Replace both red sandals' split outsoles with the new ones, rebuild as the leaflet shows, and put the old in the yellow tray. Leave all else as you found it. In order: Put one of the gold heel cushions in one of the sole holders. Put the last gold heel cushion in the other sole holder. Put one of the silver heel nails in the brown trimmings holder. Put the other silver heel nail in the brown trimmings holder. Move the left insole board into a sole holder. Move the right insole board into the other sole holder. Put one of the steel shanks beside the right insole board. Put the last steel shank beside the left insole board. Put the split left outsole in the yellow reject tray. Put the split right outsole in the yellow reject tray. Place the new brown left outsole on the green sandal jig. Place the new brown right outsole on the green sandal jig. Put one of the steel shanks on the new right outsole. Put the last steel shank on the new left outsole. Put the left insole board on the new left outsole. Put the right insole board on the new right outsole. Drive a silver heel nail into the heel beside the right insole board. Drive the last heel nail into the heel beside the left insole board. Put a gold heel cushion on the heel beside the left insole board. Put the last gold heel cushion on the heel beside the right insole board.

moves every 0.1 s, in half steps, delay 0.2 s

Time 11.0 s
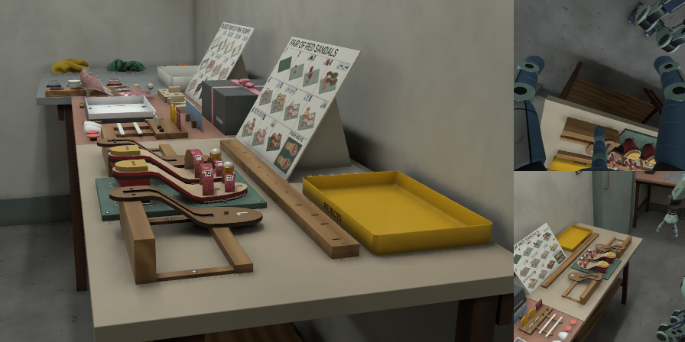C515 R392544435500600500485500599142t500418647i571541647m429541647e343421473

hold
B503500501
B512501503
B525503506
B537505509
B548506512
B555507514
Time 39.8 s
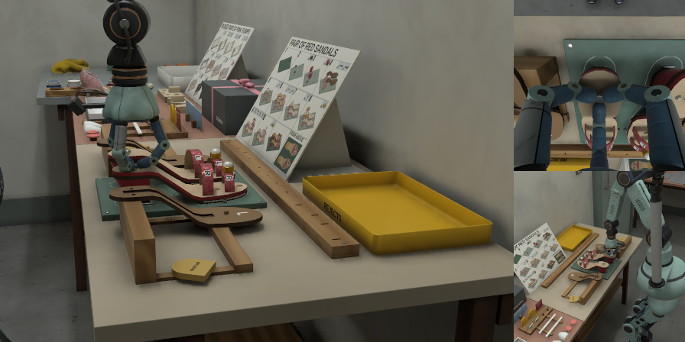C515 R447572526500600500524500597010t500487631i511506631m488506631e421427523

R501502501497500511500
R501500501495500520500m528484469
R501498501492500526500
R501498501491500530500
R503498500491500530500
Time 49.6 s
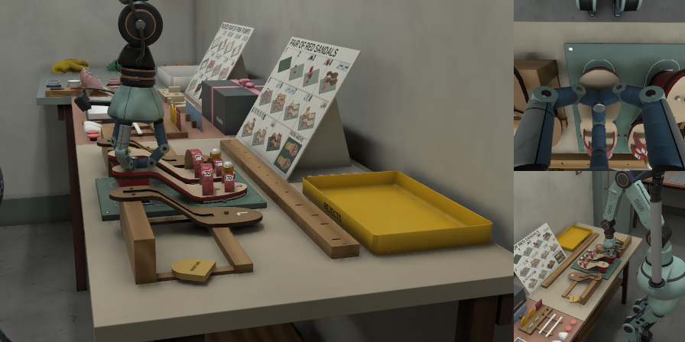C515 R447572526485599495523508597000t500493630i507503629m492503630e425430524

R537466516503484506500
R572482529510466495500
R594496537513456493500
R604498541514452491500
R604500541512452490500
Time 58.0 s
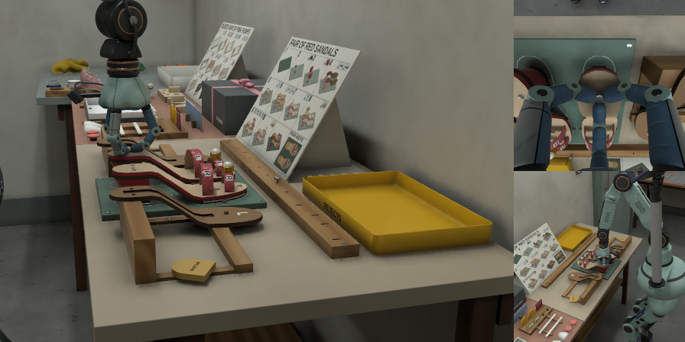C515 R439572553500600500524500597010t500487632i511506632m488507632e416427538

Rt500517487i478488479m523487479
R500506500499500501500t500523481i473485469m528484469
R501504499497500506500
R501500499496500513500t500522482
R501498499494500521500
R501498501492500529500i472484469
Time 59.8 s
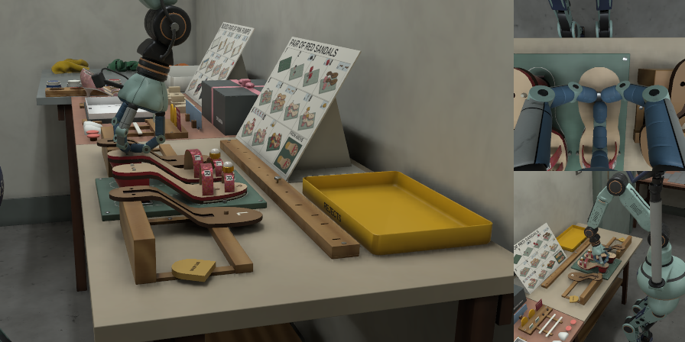C515 R439570553468594490522517596008t500488633i511505632m490507630e425434540

Rt500493500i505504501m493504502
Rt500496500m492504504
Rt500499500m491504505
Rt500501500i500501500m491504505
R500500500503500491500m491504505
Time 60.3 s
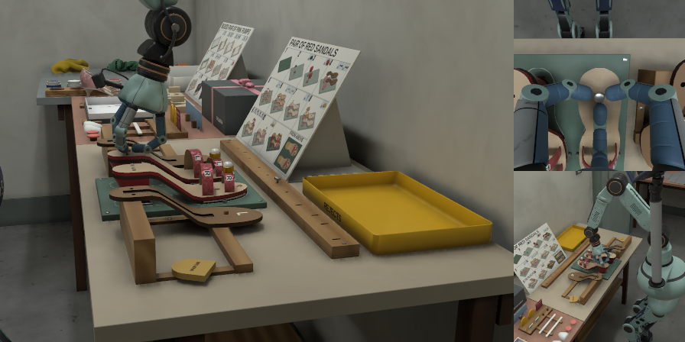C515 R439571553467594490522517596019t500481633i516508632m487508629e425434540

R497500500505500480500m491504506
R496496499508498469500
R497494500510498460500
R497494500512500464500m496502503
R497494500508500474500m504498499
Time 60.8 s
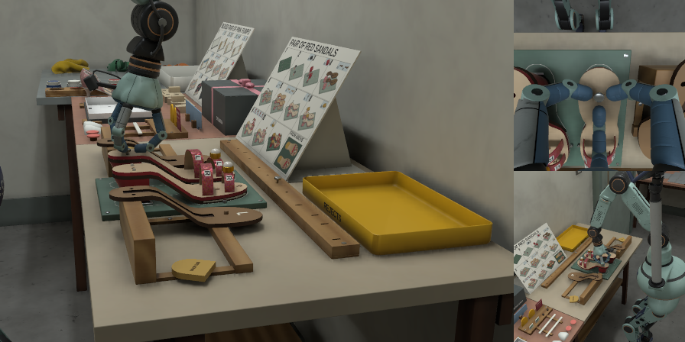C515 R439570553480598493523511597023t500482633i516509633m481511633e420430539

R500496500504500487500m506497498
Rm507497497
hold
hold
R500506500
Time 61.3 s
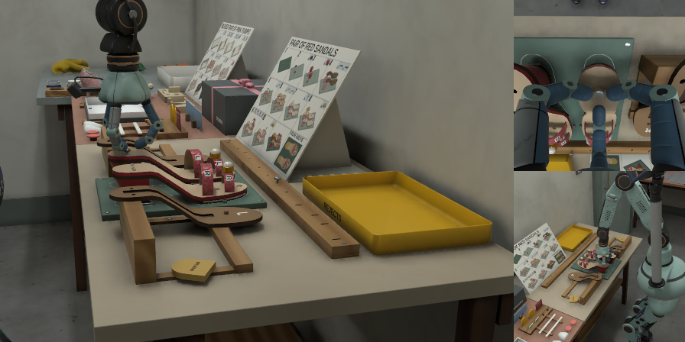C515 R439569553500600500524500597022t500482633i516509633m482510634e414425537

R500514500
R500516500
R500514500
R500508500
hold
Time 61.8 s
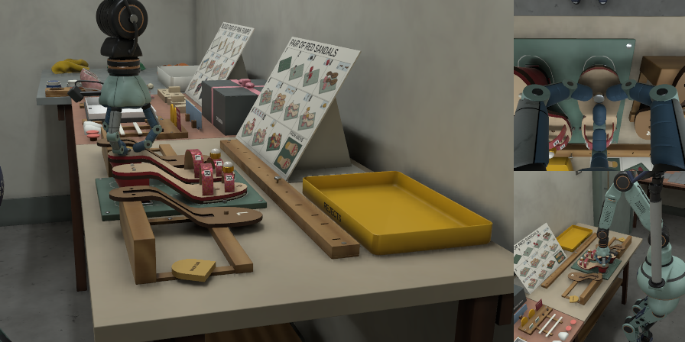C515 R439572553500600500524501597020t500482632i516509632m485509632e416427538

Rt500499500m500499500
Rt500502499i496498498m504497498
Rt500506496i491495494m509494494
Rt500514491i481489485m518489485
Rt500520485i475486475m525486475
Rt500516489i479489481m521488480
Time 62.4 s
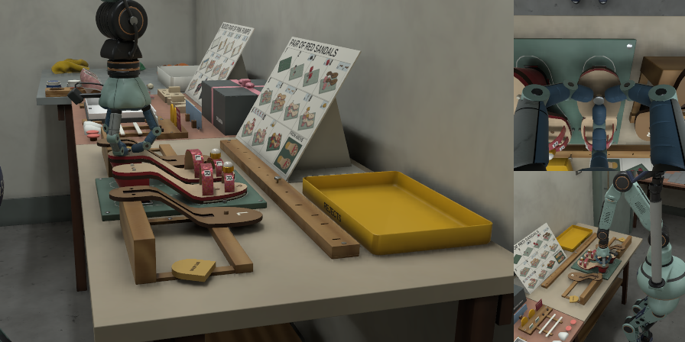C515 R439572553500600500524500597011t500485629i511506629m489506629e417427538

R501500499i480489483
R501498499499500504500t500516489i480489482m521488480
R501496499496500510500t500516488i479488481m522488479
R501496501493500519500t500517487i479488480
R501494501492500526500t500517486i478487478m522487478
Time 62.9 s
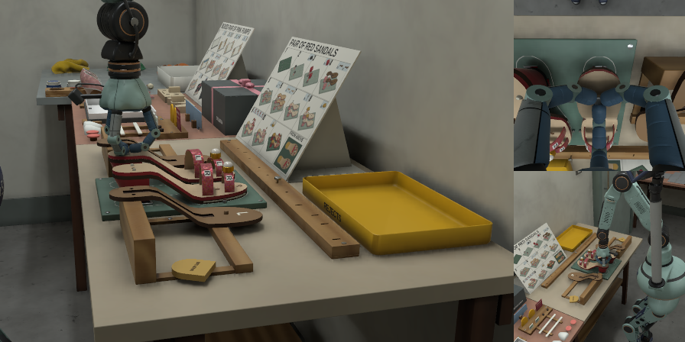C515 R439572553497600499524502597007t500488629i509505628m490505628e417428538

R501494501492500529500i478487476m523487477
R501496501492500529500i477486475
R501498501492500529500
R501500499492500529500
R501498499494502524500t500518485i477486473
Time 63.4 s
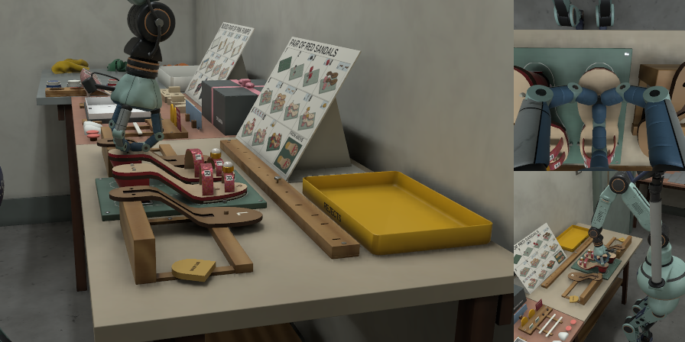C515 R439571553477597492522513597006t500488629i509506629m491505628e422431539

R500498500495500517500
R500502500497500511500
hold
hold
Rt500514489i481488480m519490484
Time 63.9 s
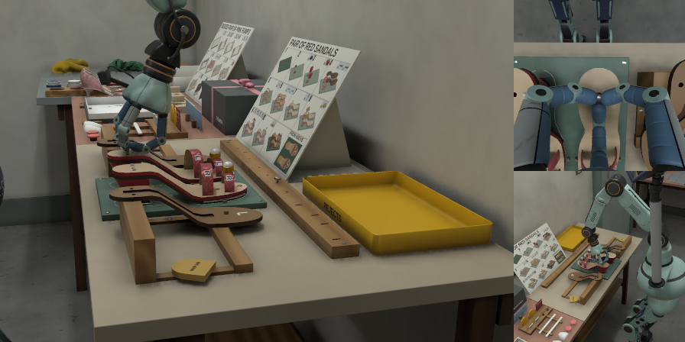C515 R439570553460591488520521596006t500488629i509506630m491505628e428437541

Rt500505496i492495494m507496495
Rt500499500i501500500m499500500
Rt500497500i502502500m498501500
Rt500497500i502502500m498502500
hold
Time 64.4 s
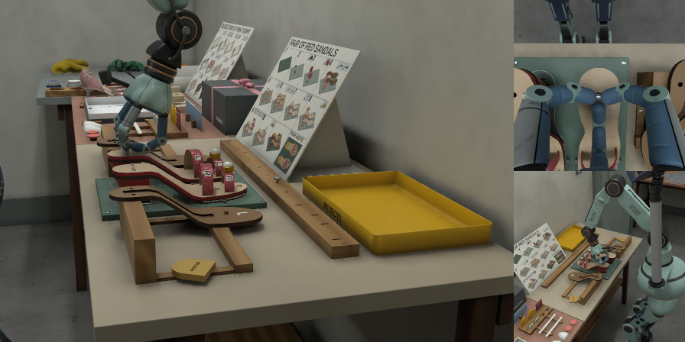C515 R439570553459591488520521596009t500486630i510506630m489505629e428437541

R500502500500500497500m498501501
R500502500501500490500m498501501
R497500500505500483500
R496496499509500467500m498501501
R496494499511500456500m500500501
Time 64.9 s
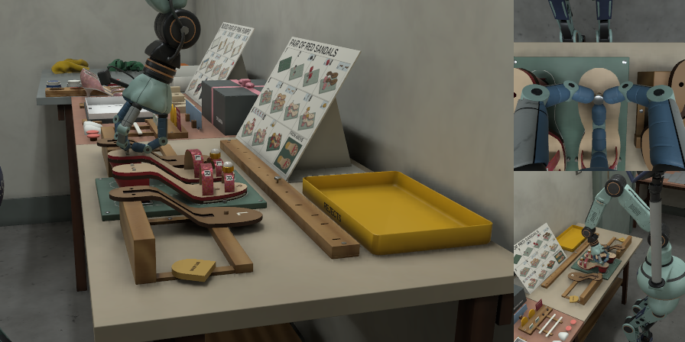C515 R439570553462592488520520596013t500484630i512507630m488506628e427436541

R496494499513500454500i501501500
R499498499512500461500
R500510500506500476500
R499518501503500491500
R499514501i501500500
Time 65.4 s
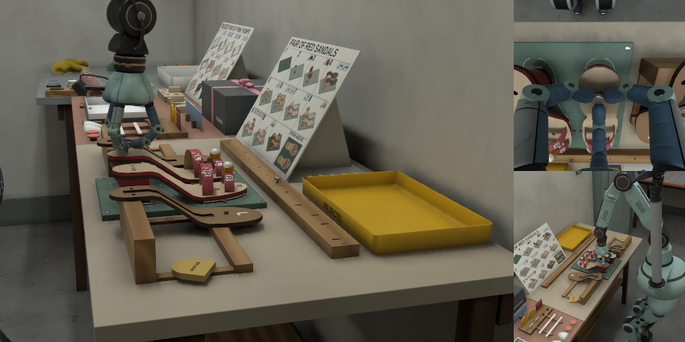C515 R439570553498600499524501597014t500484630i513508630m487507629e415426537

hold
R501504499500500500500i502501502
Ri502501503
Rt500503503i501500505m501500504
hold
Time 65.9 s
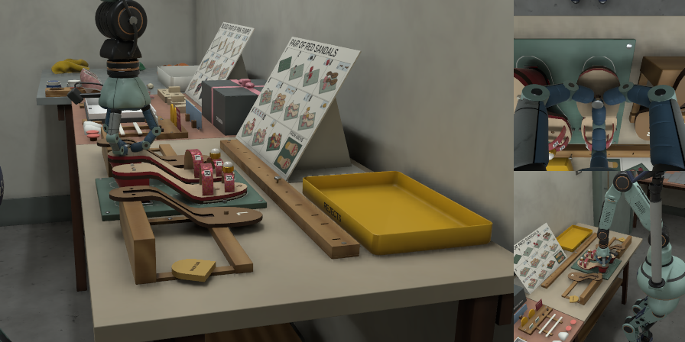C515 R439572553500600500524500597014t500484630i512508628m487507629e416427538

Rt500503502i500499504m502500502
Rt500504500i499499503m504498500
Rt500499500m502499500
Rt500504497i497498499m506496495
Rt500514489i485491488m518490483
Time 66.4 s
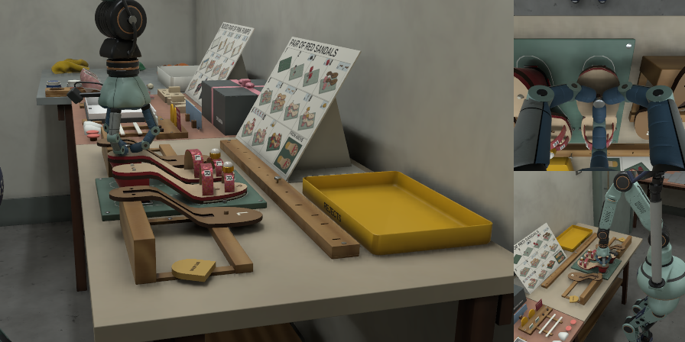C515 R439572554500600500524500597010t500487633i511507630m489506633e416427538

Rt500522481i477486476m526485470
Rt500522481i476485475m527485469
Rt500519485i477487477m525486473
hold
Ri477486476
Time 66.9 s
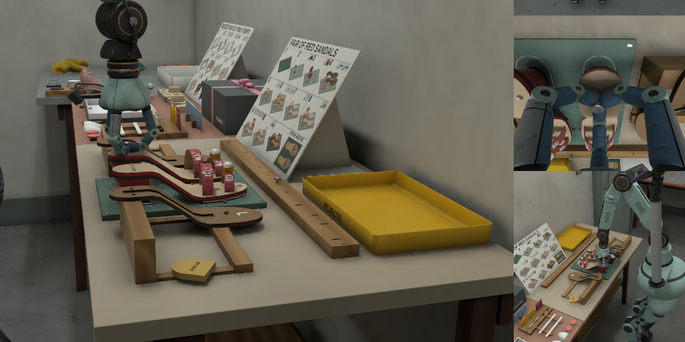C515 R439572553500600500524500597000t500492629i507505627m494504628e417427538

Ri477486474m525485471
R500502500499500501500
R503500500496500510500
R503498500492500523500
R504496501491500533500
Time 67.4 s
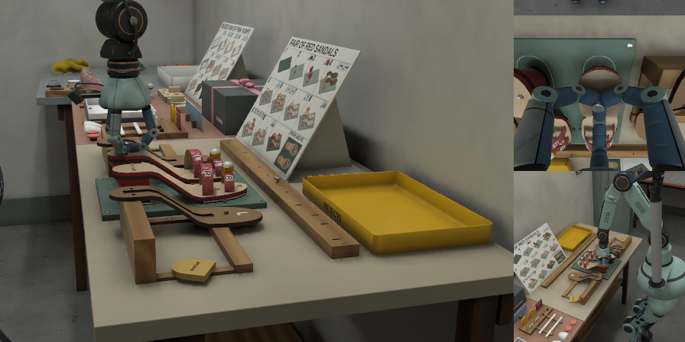C515 R439572553499600499524501597000t500492630i507504628m494504630e417428538

R506492503492500534500t500519484i477486472m525486469
R509478503495496523500
R520464502499492510500
R553470508504478501500t500518485
R590486516511462494500
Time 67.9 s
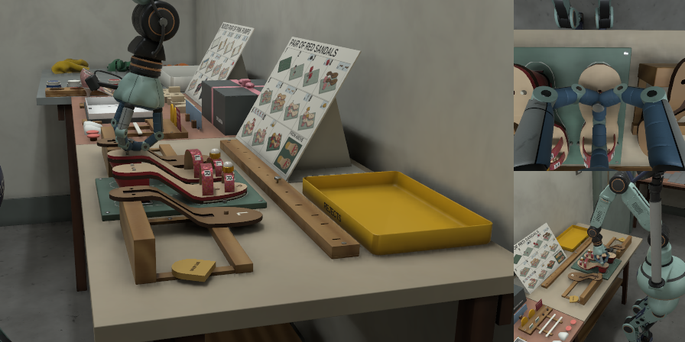C515 R440569554476597493522513597000t500492630i507504628m494504630e422431539

R607498518514454491500
R609500518512450490500
R607502518511452488500t500518486i477486470m525486468
R608500520511452488500
R609500518511452488500
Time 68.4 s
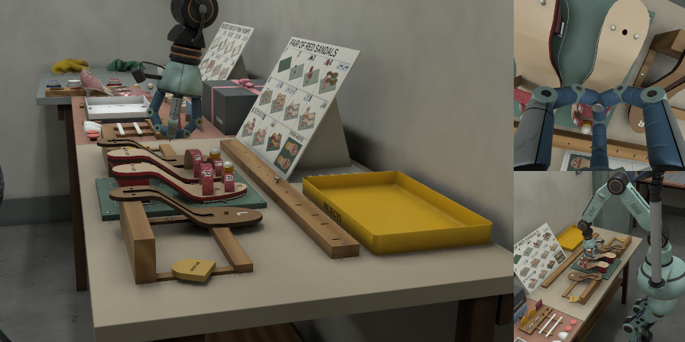C515 R466565558483598494484503599000t500492630i507504628m494504630e428436539

R609502518510452487500
R609506518508452486500
R604514518507454487500
R587540516504460487500t500517487
R564566511503470491500
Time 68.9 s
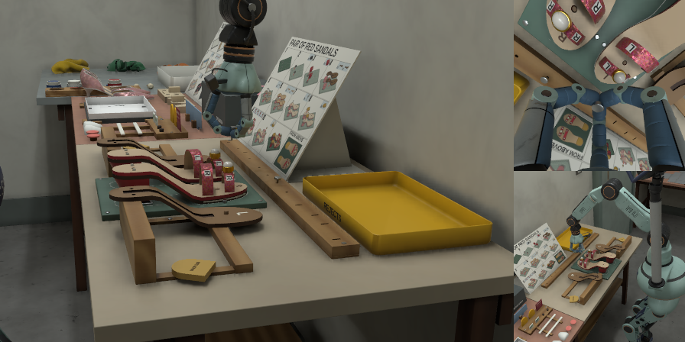C515 R492566563493600498446498584000t500492630i507504628m494504630e437445540

R536566506503484494500
R514554502501494496500
R501528501t500517488i476486469m525486467
hold
R497502500
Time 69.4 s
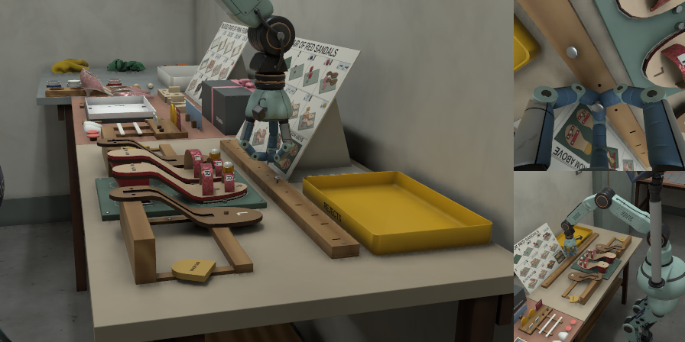C515 R507579565499600500428500569000t500492630i507504628m494503630e446460542

hold
hold
hold
R500508500t500517489i476486467
R501516501
R503518500
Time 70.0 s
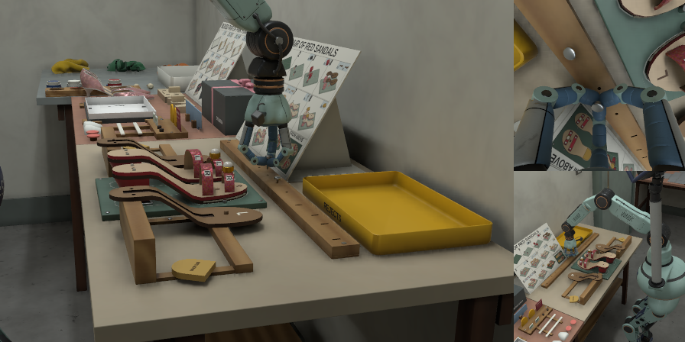C515 R507581566500600500428500569000t500492630i507504628m494503630e446461542

R500514500
R499512499t500516490m525485466
R500512500
R500508500
hold
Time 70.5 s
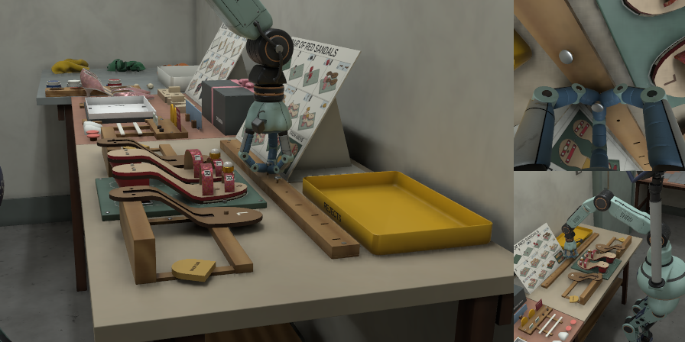C515 R507585566500600500428500569000t500492631i507504628m494503630e447463543

hold
Rt500512493i480488475m521488475
Rt500504498i492495493m509495493
Rt500499500i501500500m499500500
Rt500497500i503502500m497502500
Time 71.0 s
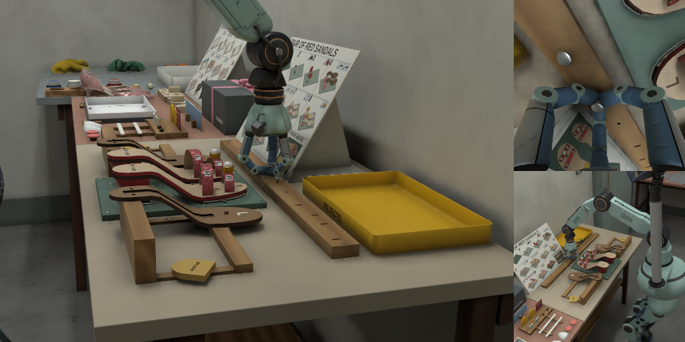C515 R507586566500600500428500569000t500492631i507504628m494503630e448464543

Rt500495500i504503500m495503500
Rt500488500i512507502m489507501
Rt500489501i509505503m490506502
Rt500493501i507504503
Rt500497501
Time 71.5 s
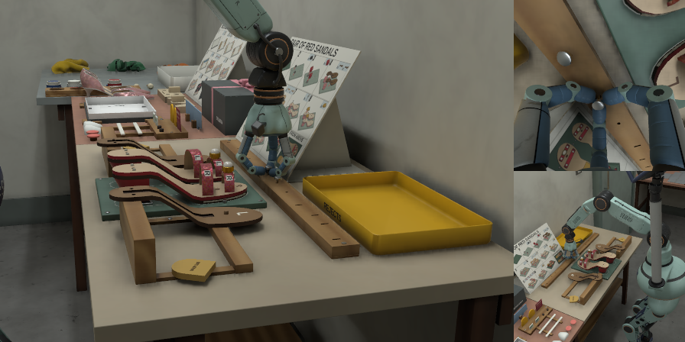C515 R507586566500600500428500569020t500481631i515509630m485509631e448464543

Rt500499501m499501501
Rt500499501i501500501m499500501
hold
R500500500t500499501i502500501
R500490500i502501501m499500501
R500478500
R500470500i500500501
R500472500i499500500
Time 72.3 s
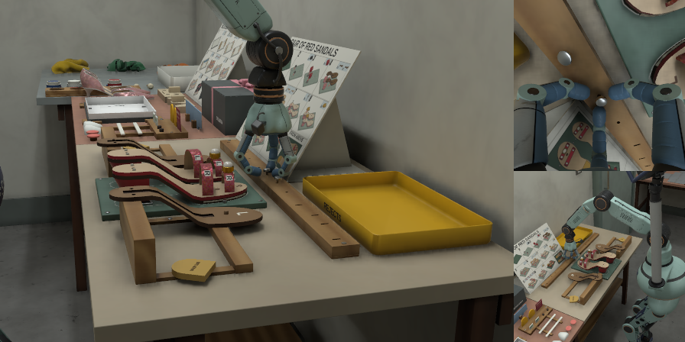C515 R507584566500600500428500569027t500478633i519511632m481510633e447462542

R501482501t500501500
hold
hold
hold
R499494499t500489500i510506501m490506501
